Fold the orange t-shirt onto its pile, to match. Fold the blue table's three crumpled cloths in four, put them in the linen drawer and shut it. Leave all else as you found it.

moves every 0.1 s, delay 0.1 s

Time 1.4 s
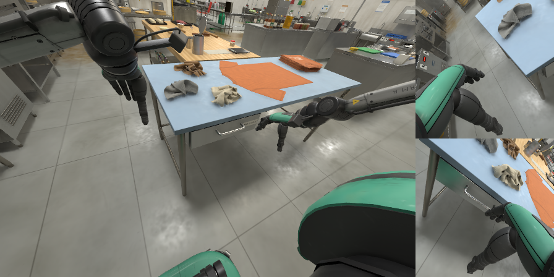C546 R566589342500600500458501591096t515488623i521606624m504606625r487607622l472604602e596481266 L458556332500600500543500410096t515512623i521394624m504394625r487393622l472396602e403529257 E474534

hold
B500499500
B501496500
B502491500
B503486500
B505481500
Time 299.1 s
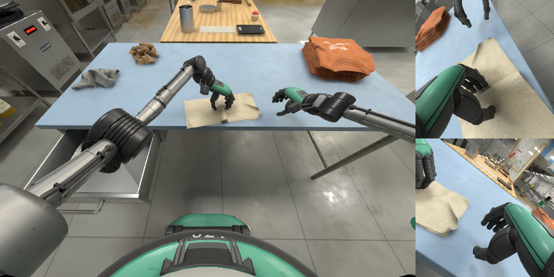C556 R572604358487594532488466593045t515517624i521577625m504577626r487577622l472579609e621545249 L513613369500600500401500484037t516475623i521425625m504422624r488423621l473421609e451563294 E500548

Lt500505501i500499501m500500501r500500501l499500500
Lt499510502i500495501m500497501r500495500l500495500
Lt499511501i500494500m500496500r500494500l500494500
Lt499510500i500494500m500496500
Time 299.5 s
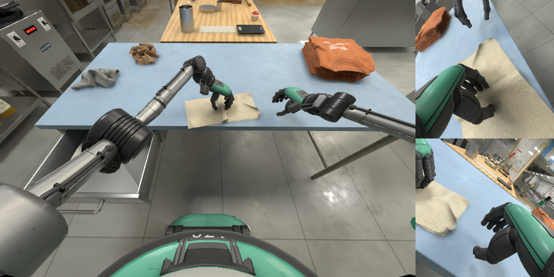C556 R572604358487594532488466593045t515517624i521577625m504577626r487577622l472579609e621545249 L513613369501600500401501484042t515479624i521424625m504422625r488422622l473420609e451563294 E500548

Lt500509500i500496500l500498500
Lt500507500
Lt500506501
Lt501498500i500501500r500504500l500504500
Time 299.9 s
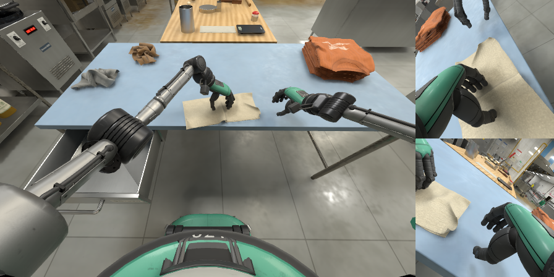C556 R572604358487594532488466593045t515517624i521577625m504577626r487577622l472579609e621545249 L513613369501600500401501484053t515488624i521420625m504420625r488420622l473417609e452563294 E500548

Lt501489500i500504500m500502500r500505500l500506500
Lt501483499i500508500m500504500
Lt501481497i500509499l500502500
Lt501484497i500509499m500505499r500503500l500503500
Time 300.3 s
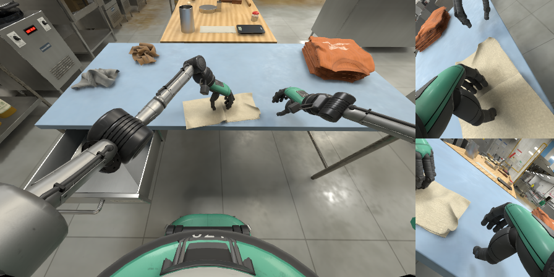C556 R572604358487594532488466593045t515517624i521577625m504577626r487577622l472579609e621545249 L513613369500600500401500484039t515477624i521425625m504422625r488424622l473423609e452563294 E500548

Lt501492499m500505500r500506500l500505500
Lt500500501i500503500r500506500l500505500
L498503499t500503501l500504500
Lt500506501i500499500r500501500l500501500
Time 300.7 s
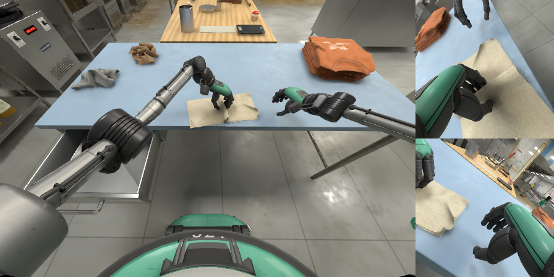C556 R572604358487594532488466593045t515517624i521577625m504577626r487577622l472579609e621545249 L513613369501600500401501484024t516467622i521431624m504428625r488430622l473428609e451563294 E500548

Lt499509502i500497501m500499501r500497500l500497500
Lt499510502i500496501r500495500l500495500
Lt499509502
Lt500509501
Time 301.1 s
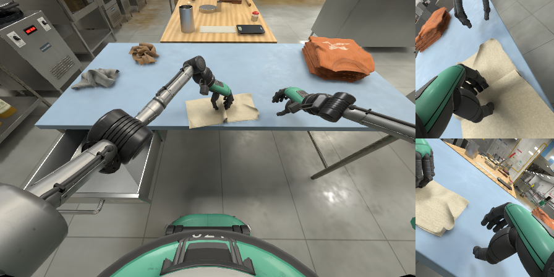C556 R572604358487594532488466593045t515517624i521577625m504577626r487577622l472579609e621545249 L513613369501600500401501484032t515475624i521428625m504427625r488427622l473425609e451563294 E500548

Lt500508500i500498500m500499500
Lt500507500
Lt500502500r500503500l500502500
Lt501494500i500502500m500501500r500506500l500506500
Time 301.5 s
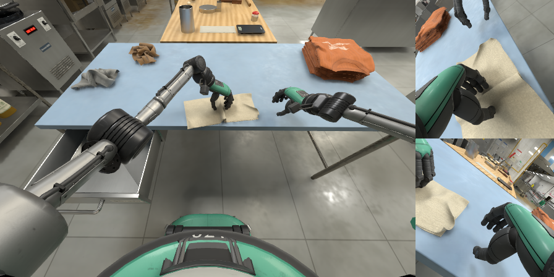C556 R572604358487594532488466593045t515517624i521577625m504577626r487577622l472579609e621545249 L513613369501600500401501484039t515480624i521427625m504427625r488426622l473424609e451563294 E500548

Lt501487498i500505499m500503499
Lt502482497i500509499m500505499
Lt501485497r500502500
Lt501490498i500506499m500504500r500502500l500502500
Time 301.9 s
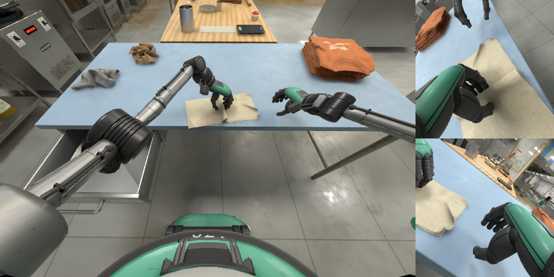C556 R572604358487594532488466593045t515517624i521577625m504577626r487577622l472579609e621545249 L513613369501600500401501484024t516469623i521431624m504430624r488432622l473430609e451563294 E500548

Lt500494499i500505499m500504500r500504500l500504500
Lm500504500r500504500l500505500
Li500504500m500503500r500504500
Lt500498500m500503500r500503500l500503500
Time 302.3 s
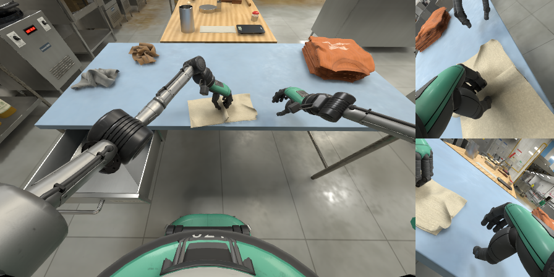C556 R572604358487594532488466593045t515517624i521577625m504577626r487577622l472579609e621545249 L513613369501600500401501484008t516459621i521438623m504436624r488436622l473434609e451563294 E500548

Lt500497499i500503500r500503500l500503500
Lt500495499i500504500m500503500r500503500
Li500504499l500503500
Lt500495499i500505499m500503500r500502500
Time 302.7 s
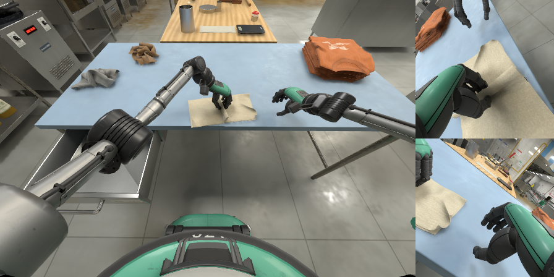C556 R572604358487594532488466593045t515517624i521577625m504577626r487577622l472579609e621545249 L513613369501600500401501484004t516458621i521440624m504439624r488440622l473437609e451563294 E500548

Lt500494498m500503500r500502500l500502500
Li500505499r500502500l500502500
Lt501493498m500503500r500502500
Li499505499r500502500l500502500
Lm500503499
Lt501492497i500506498r500502500l499502500
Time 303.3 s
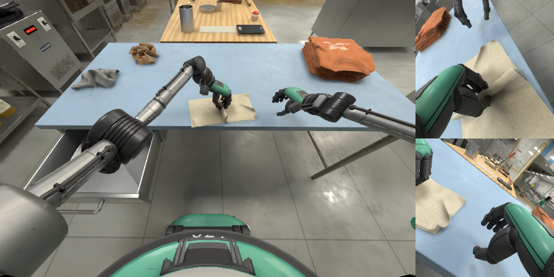C556 R572604358487594532488466593045t515517624i521577625m504577626r487577622l472579609e621545249 L513613369501600500401501484001t516457622i521442624m504441624r488444622l472442609e451563294 E500548

Li500507498m500503499
Ll500501500
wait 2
L499502500t501491497m501503499e497498502
L499501499e495497503
L499499499r500501500l500501500e495497502
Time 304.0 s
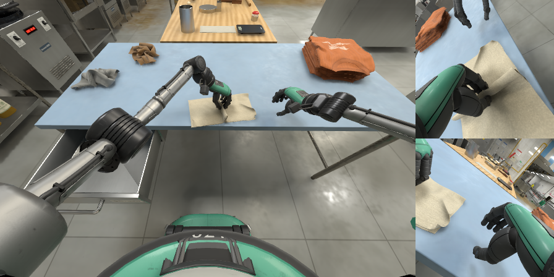C556 R572604358487594532488466593045t515517624i521577625m504577626r487577622l472579609e621545248 L513613369501600500401501484000t516457622i521442625m504442624r488445622l473443609e450563294 E500548

L499496499e496498502
L500492499m500504499
L500489499i500508498
L499487500
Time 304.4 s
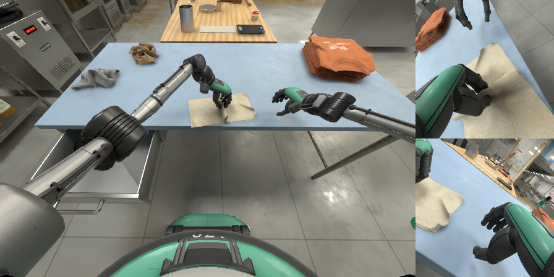C556 R572604358487594532488466593045t515517624i521577625m504577626r487577622l472579609e621545248 L513611368500600500401500484000t516457622i521442625m504442625r488446622l473444609e449562294 E500548

L499486500t501490496r500501500
L499485499i499508497l500501500
L500484499m500504498
L500483499
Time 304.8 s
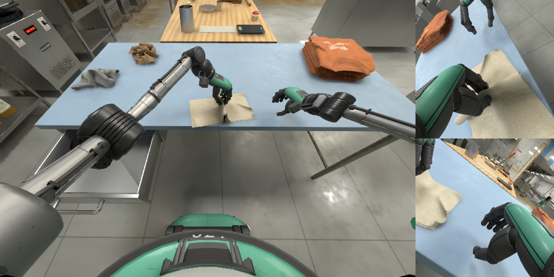C556 R572604358487594532488466593045t515517624i521577625m504577626r487577622l472579609e621545248 L513604368500600500401500484000t516458622i521443625m504442625r488447622l473445609e447561295 E500548

L500481499
L500481499
L500480499
L500480499
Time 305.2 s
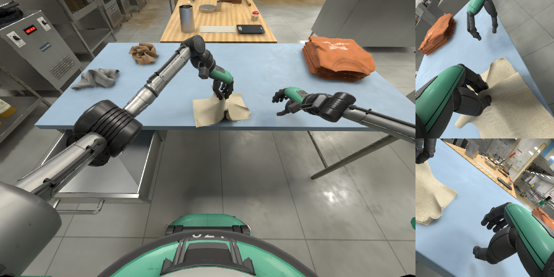C556 R572604358487594532488466593045t515517624i521577625m504577626r487577622l472579609e621545248 L513597368500600500401500484000t516458622i521442625m504443625r488447622l473445609e446559296 E500548

L500479500
L500480499
L500480499
L500480499
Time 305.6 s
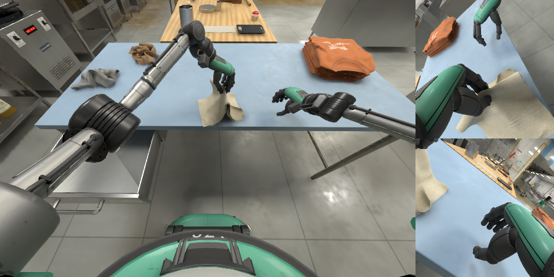C556 R572604358487594532488466593045t515517624i521577625m504577626r487577622l472579609e621545248 L513589368501600500401501484000t516457622i521442625m504443625r488447622l473445609e446557297 E500548

L500479499
L500481499
L499481499
L500482499
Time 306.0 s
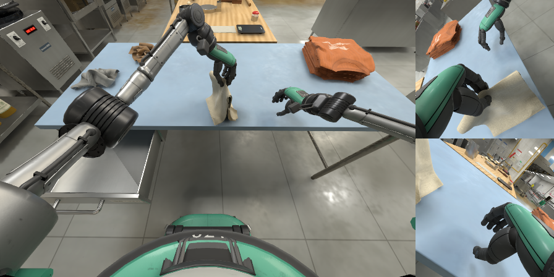C556 R572604358487594532488466593045t515517624i521577625m504577626r487577622l472579609e621545248 L513579367501600500401501484000t516457622i521442625m504443625r488447622l473445609e446553298 E500548

L500483499
L500484499
L500486499
L500488500
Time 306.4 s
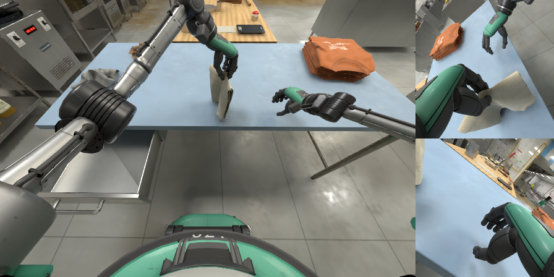C556 R572604358487594532488466593045t515517624i521577625m504577626r487577622l472579609e621545248 L513573367501600500401501484000t516457622i521442625m504443624r488447622l473445609e446550299 E500548

L500488500
L500490500
L500492499
L500495499
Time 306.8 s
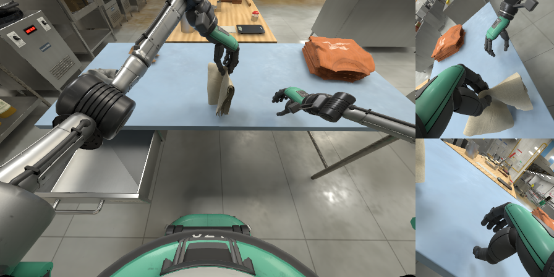C556 R572604358487594532488466593045t515517624i521577625m504577626r487577622l472579609e621545248 L513569367501600500401501484000t516457622i521442625m504443624r488447622l473445609e446548300 E500548

L500496500
hold
hold
hold
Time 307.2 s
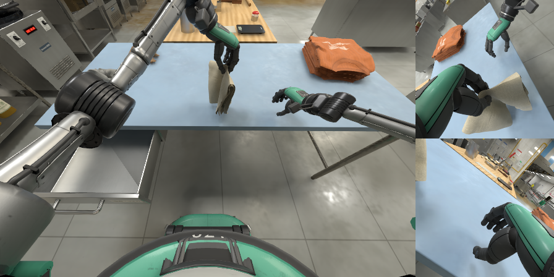C556 R572604358487594532488466593045t515517624i521577625m504577626r487577622l472579609e621545248 L513568367501600500401501484000t516457622i521442625m504443624r488447622l473445609e447547300 E500548

hold
hold
hold
hold
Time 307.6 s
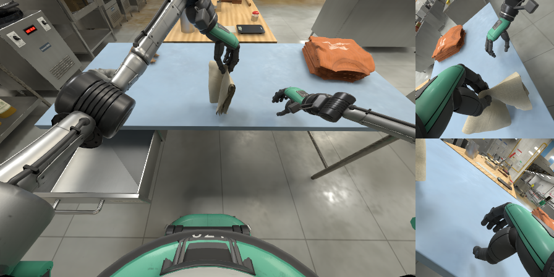C556 R572604358487594532488466593045t515517624i521577625m504577626r487577622l472579609e621545248 L513568367501600500401501484000t516457622i521442625m504443624r488447622l473445609e447547300 E500548

hold
hold
hold
hold
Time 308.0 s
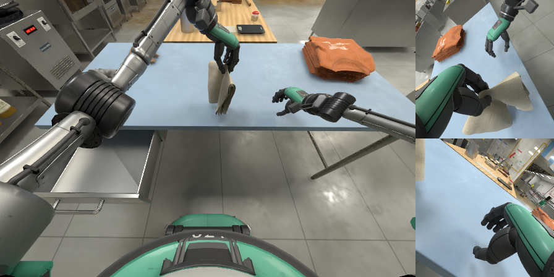C556 R572604358487594532488466593045t515517624i521577625m504577626r487577622l472579609e621545248 L513568367501600500401501484000t516457622i521442625m504443624r488447622l473445609e447547300 E500548

hold
hold
hold
hold
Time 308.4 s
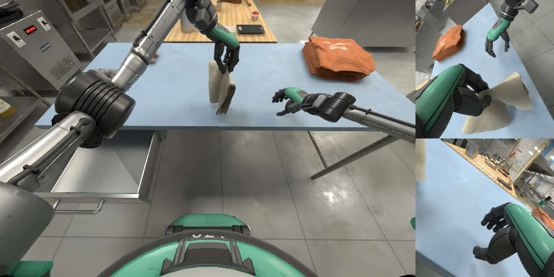C556 R572604358487594532488466593045t515517624i521577625m504577626r487577622l472579609e621545248 L513568367501600500401501484000t516457622i521442625m504443624r488447622l473445609e447547300 E500548

hold
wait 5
L496499498
L493499496
L490499496
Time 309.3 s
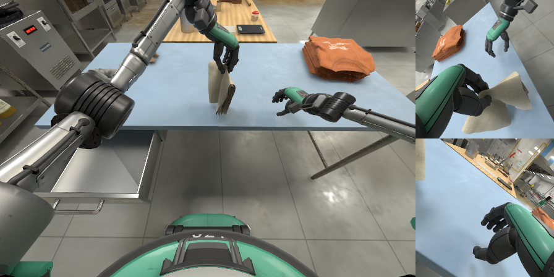C556 R572604358487594532488466593045t515517624i521577625m504577626r487577622l472579609e621545248 L511568366500600500401500484000t516457622i521442625m504443624r488447622l473445609e445548300 E500548

L488498495500501500500
L486498494
L484498493e483505499
L482499493
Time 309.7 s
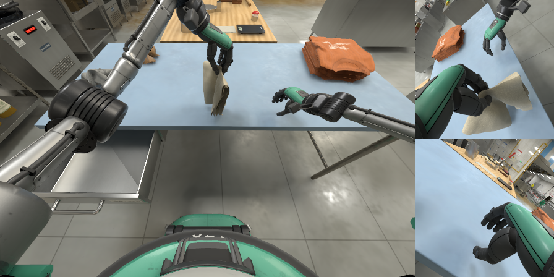C556 R572604358487594532488466593045t515517624i521577625m504577626r487577622l472579609e621545248 L506567364500600500401500485000t516457622i521442625m504443624r488447622l473445609e439551299 E500548

L481499492
R500499500501500500500 L479498491499501500500
L477497490
L476498490
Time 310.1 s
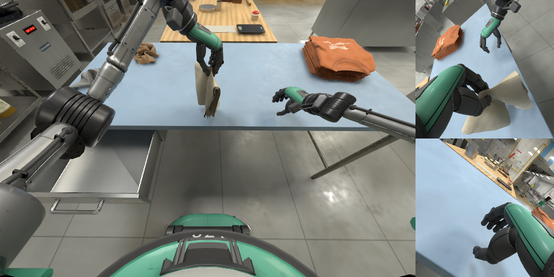C556 R572603358487594533488466593045t515517624i521577625m504577626r487577622l472579609e621545248 L497566361501600500401501485000t516457622i521442625m504443624r488447622l473445609e431554297 E500548

L474498489500501501500
L473499489
L472499488
L471499488
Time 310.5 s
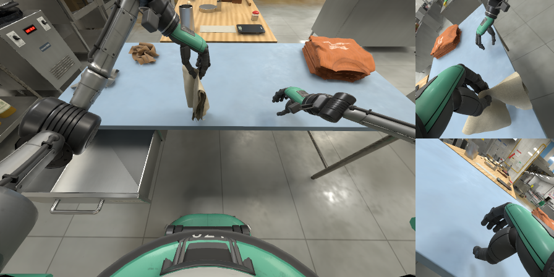C556 R572603358487594533488466593045t515517624i521577625m504577626r487577622l472579609e621545248 L486566356500600500401500486000t516457622i521442625m504443624r488447622l473445609e423557294 E500548

L469498487499501500500
L468498487
L468499487500501500500
L467499487500501500500
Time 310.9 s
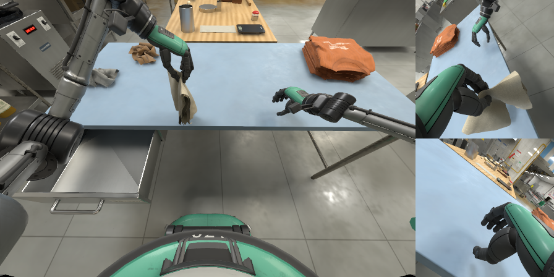C556 R572603358487594533488466593045t515517624i521577625m504577626r487577622l472579609e621545248 L472565351500600500401500487000t516457622i521442625m504443624r488447622l473445609e413560289 E500548

L466499486
L465500486499501500500
L464500486
L464500485499501501500
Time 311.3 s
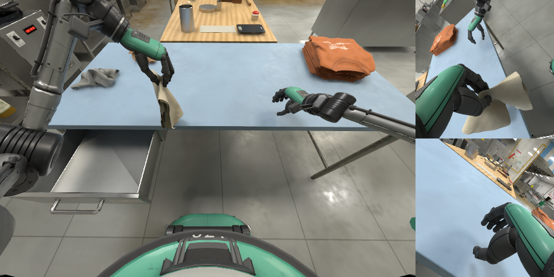C556 R572603358487594533488466593045t515517624i521577625m504577626r487577622l472579609e621545248 L457565345501600500401501488000t516457622i521442625m504443624r488447622l473445609e403562282 E500548

L464499485500501501500e476498482
L463499485500502500500e471491479
L463500485e471489477
L462500485499501500500
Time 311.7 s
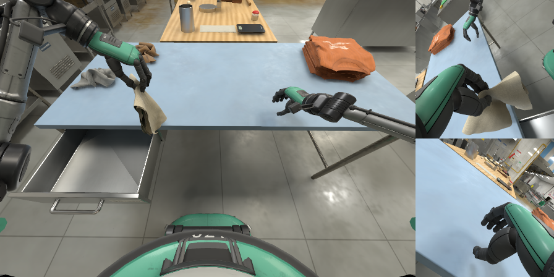C556 R572603358487594533488465593045t515517624i521577625m504577626r487577622l472579609e621545248 L441565339500600500400500490000t516457622i521442625m504443624r488447622l473445609e392560273 E500548

L462502484499501500500
L461502483500502500500
L460504483500502501500e478489473
L460505483499502501500e477483471
